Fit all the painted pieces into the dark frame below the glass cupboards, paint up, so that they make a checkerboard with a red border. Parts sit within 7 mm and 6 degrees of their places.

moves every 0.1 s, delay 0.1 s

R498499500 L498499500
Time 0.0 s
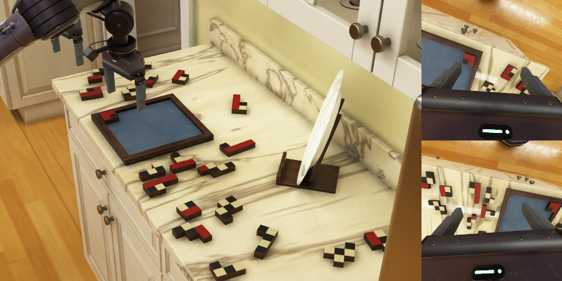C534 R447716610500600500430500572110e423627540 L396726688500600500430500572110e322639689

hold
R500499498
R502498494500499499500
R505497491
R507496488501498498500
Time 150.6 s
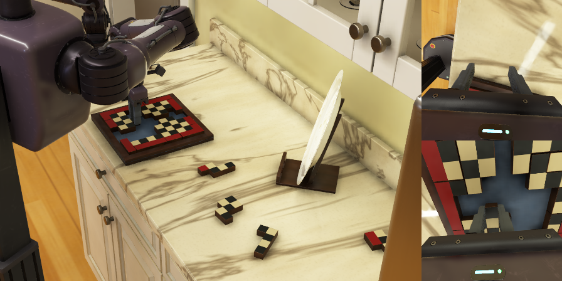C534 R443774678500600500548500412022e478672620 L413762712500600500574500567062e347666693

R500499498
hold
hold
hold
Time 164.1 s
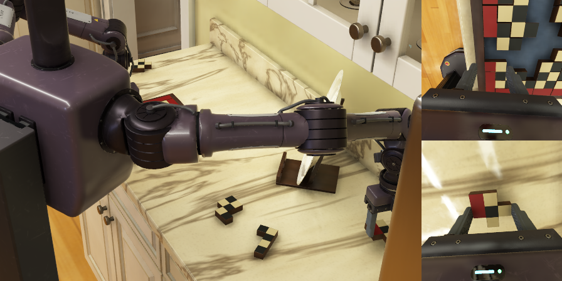C534 R601764545500600500596499527070e548666497 L431763655500600500596500530053e366660638

R462492463 L452495500500541500523
R461499462 L450500500500543500500e461505488
R466499467e487507457 L451500501500543500530e458511485
R474500476 L455501501499540500500e466508484
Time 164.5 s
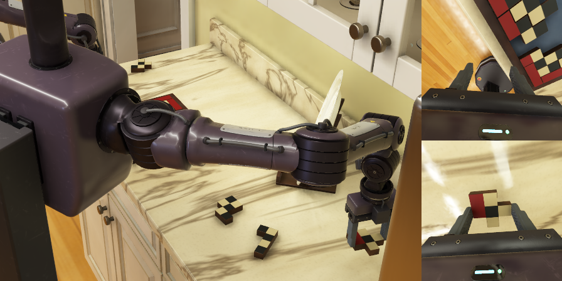C534 R586762529501600501596499527070e543667473 L410762655500600500594500467082e347662631

R482500483 L461501501499535500504e471507484
R492499493 L472500501500526500500e478507487
L481500500500517500500
R499500499 L490500500500509500500
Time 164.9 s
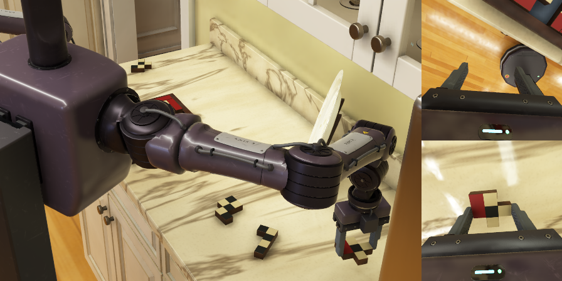C534 R581762525500600500596500527070e541668467 L397762655500600499573499432086e336665625

hold
hold
hold
hold
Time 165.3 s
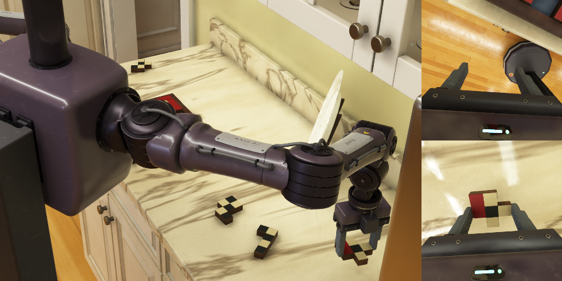C534 R581762524500600500596500527070e541668467 L396762655500600500572500430086e336665624

hold
R500499499 L499499499
hold
hold
R499499499
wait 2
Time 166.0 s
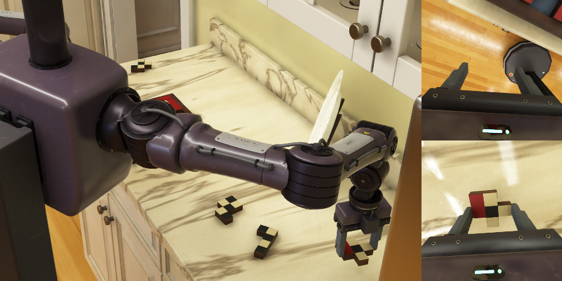C534 R581762524500600500596500527070e541668467 L397762655500600500572500430086e336665624

B501504498
B502511494
B504519489
L497501502 B507527485
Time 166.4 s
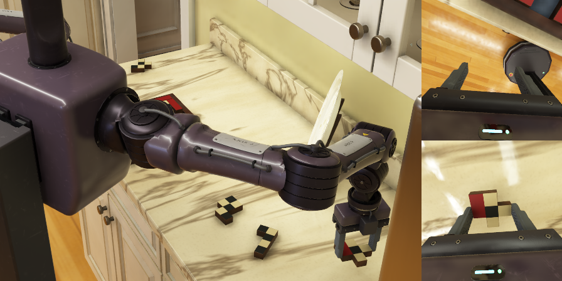C534 R579763524500600500597500525070e537668468 L397762658500600500570500429086e334665629

L497501502500500500500 B509534482
B510541479
B511546475
B513551472
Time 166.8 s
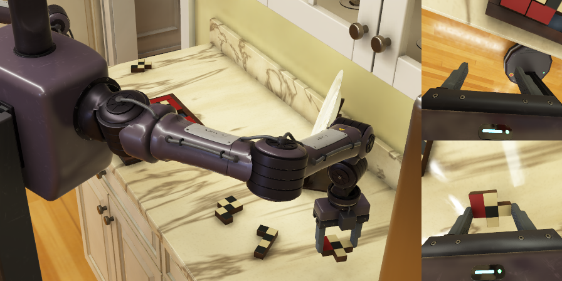C534 R567762528500600500598500519070e522668475 L394762674500600500566500425086e330665648

B514555470
B515559468
B516562466
B516564466
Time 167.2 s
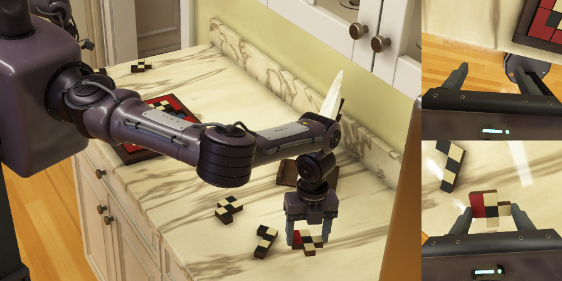C534 R550762533500600500600500509070e500668485 L392762696500600500558500418086e327665677

B516565465
B517565465
B517564465
B516562466
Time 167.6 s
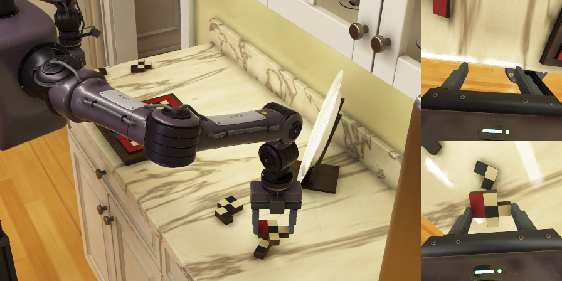C534 R532762542500600500600500498070e477668500 L393762721500600500549500413086e326665709

B515559468
B514555470
B513551472
B511546475
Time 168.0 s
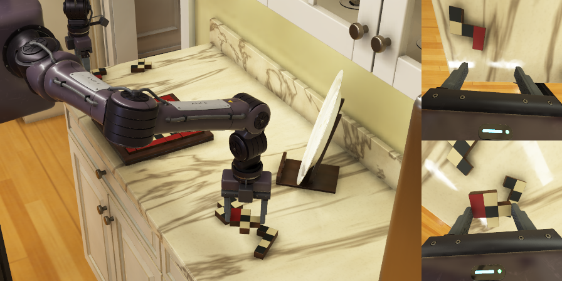C534 R517762552500600500599500489070e458668514 L396762743500600500540500408086e328665737

B510540478
B508533482
B506526486
B504519490
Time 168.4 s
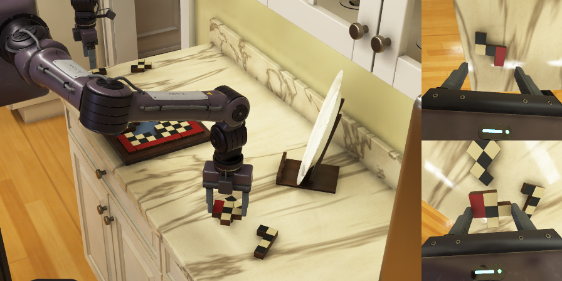C534 R509762558500600500599500483070e448668523 L398763756500600500535500406086e330665753

B503512494
hold
hold
hold
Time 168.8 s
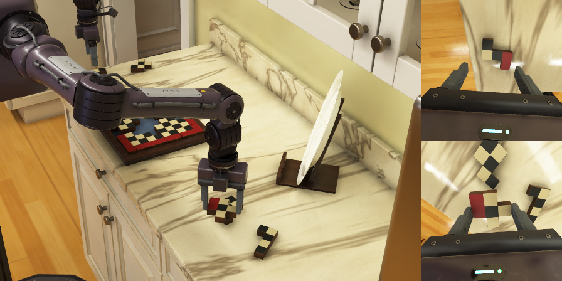C534 R507762559500600500598500482070e446668525 L399762758500600500534500406086e331665757

hold
hold
hold
L500507500
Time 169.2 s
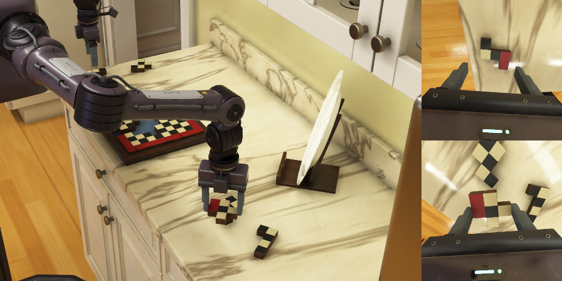C534 R507762559500600500598500482070e446668525 L399762758500600500534500406086e331665757

L503513499
L504515498e512506502
L504515498e511507502
L503516498
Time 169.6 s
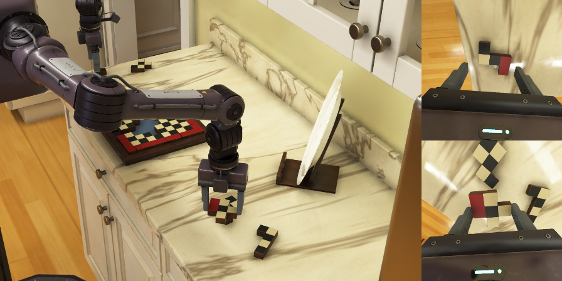C534 R507762559500600500598500482070e446669525 L401769757500600500534500406086e335667757

L502517499
L500517499500501499500
L499514500500501499474e505508501
L499507500e504506500
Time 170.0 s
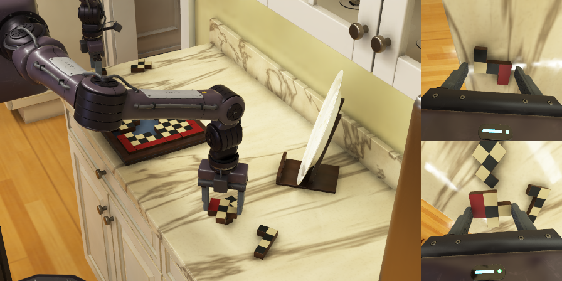C534 R507762559500600500598500482070e446669525 L402776757500600500533500406086e338669758

Le503503499
hold
L498500500
hold
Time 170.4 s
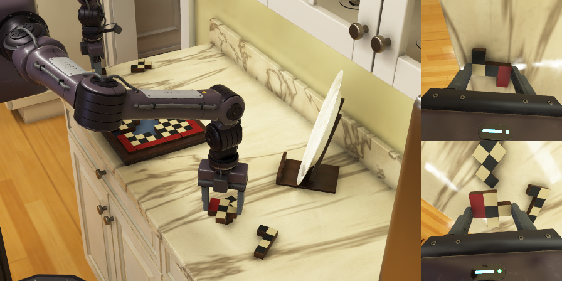C534 R507762559500600500598500482070e446669525 L402777757500600500533500406071e337670758

R498499502500501500500 L499498500
R495499515500508500500 L499488500
R491499530500517500500 L499476499
R486498545500524500500 L501469493500504500500
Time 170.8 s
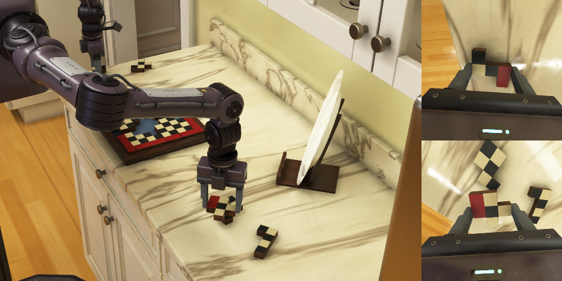C534 R506762565500600500595500469070e448668527 L402771757501600500533500406070e335669757

R483498556500530500500 L504469483500511501500
R483499560500533500500 L509480466500520501500
R483500560500533500500e526495528 L515493452500529500500
R483500560501533500500e527493534 L517499445500533500500
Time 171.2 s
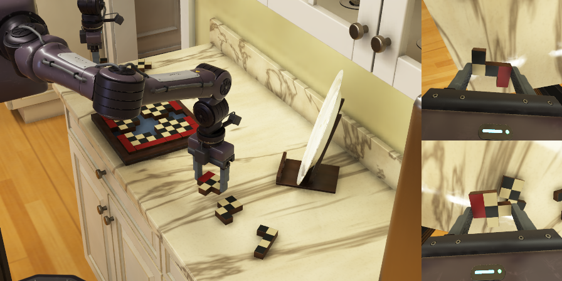C534 R498762591500600499570499429070e457667536 L406763743500600500504500400070e340666758

R483499559501534500500 L517500444499533500500
R482499559500534500500 L516500444499533500500
R481499559500534500500 L516499445499533500500
R482498560501534500500 L516499445500533500500e551495490
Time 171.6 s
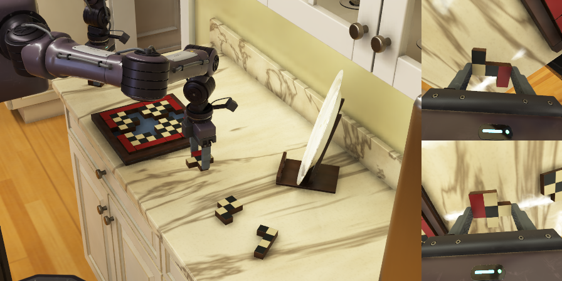C534 R491762618500600499526499404070e468666553 L415763718500600500454500411070e359665757

R483499560501534500500e518504551 L515499446500533500500e555495483
R483499559500534500500e515497556 L514499450500530500500e550496481
R483498560500534500500e511495558 L513499455499526499500
R482499560500534500500e505495561 L509500467499520499500
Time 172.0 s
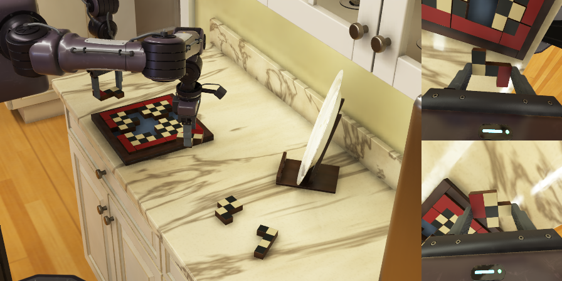C534 R485762641500600500481499402070e473666571 L421763698499600500422500438070e376663751

R482499561500534500500e500498562 L505499478499513500500
R482498561500533499500e495499560 L502498490500506500500
R482499559501533499500e489504559 L500499497500502500500
R483500555501531500500e486503554
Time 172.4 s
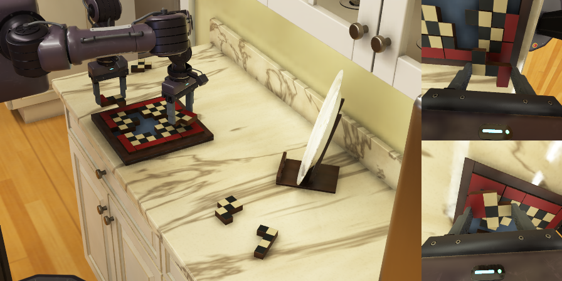C534 R476763672500600500431500428070e472666603 L424763690500600500412500452070e386664746

R485501549501527500500e483506549
R491508533500519500500e486510537
R495514515500510500500
R498509504
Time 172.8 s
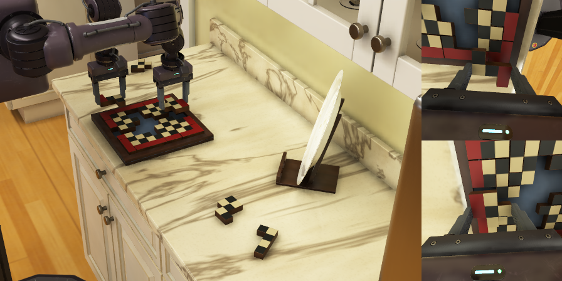C534 R472766688500600499412499452070e466669619 L423763691500600500412499452070e386663746

R499503498501501500500
R500499498
hold
R499499499
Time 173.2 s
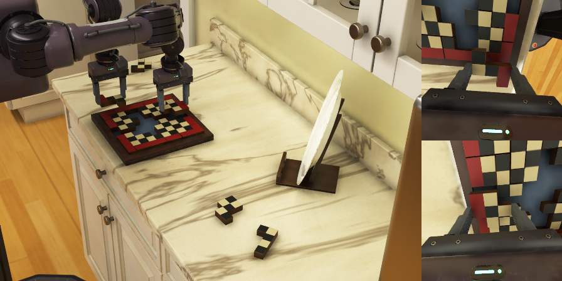C534 R472767688499600500412500453070e466670619 L423763690499600500412499452070e386663746

R500500497
R500502495500499499500
R500502495
R500502496
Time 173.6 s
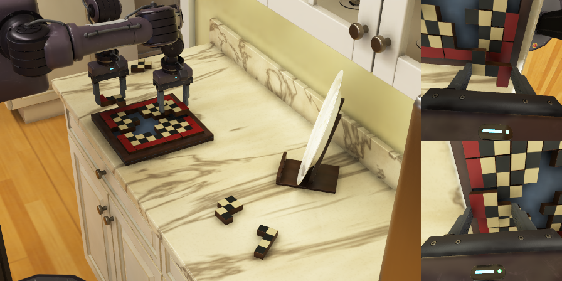C534 R472768687500600500412500452070e466670618 L423763690499600500412499452070e386663746

R500502498
R499502499
R499502499
R499502498
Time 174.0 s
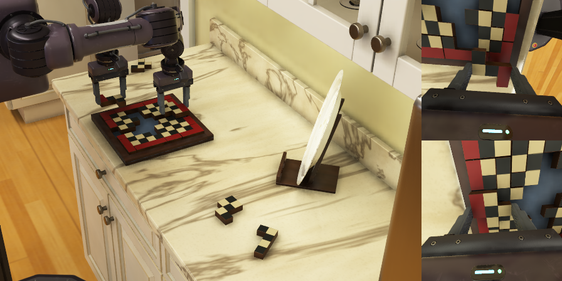C534 R472769687500600500412500452070e466670618 L423763690499600500412499452070e386663746

R499502498
R499503498
R499504499
R499504499
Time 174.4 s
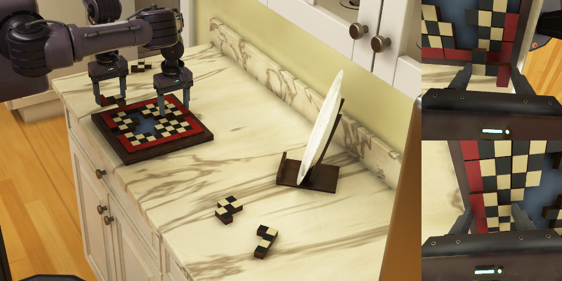C534 R472771686500600500412500452070e466671618 L423763690499600500412499452070e386663746

R499504499
R499504499
R499504499
R499503499
